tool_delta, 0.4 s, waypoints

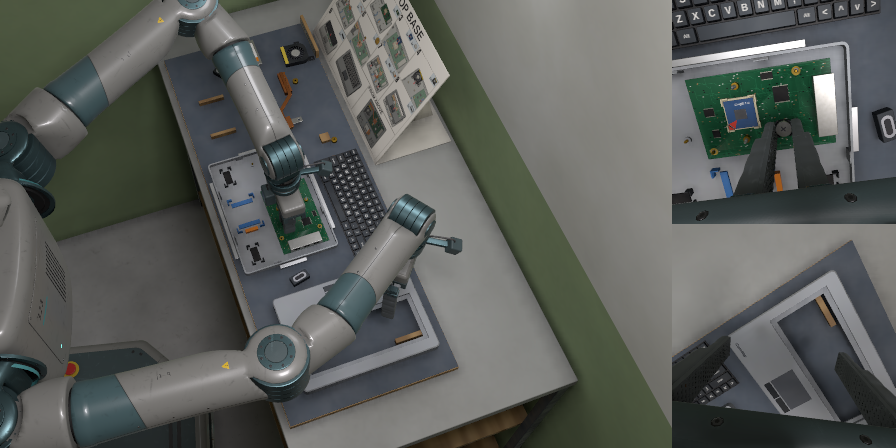R 143 1539 702, 0 100 0, -35 0 -94, 128. L -87 1628 883, 0 100 0, 35 0 -94, 18. Base. Camera 2510, 1 88 48, 100 -1 0

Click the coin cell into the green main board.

R501499500 L499498500501499500515 B500500500
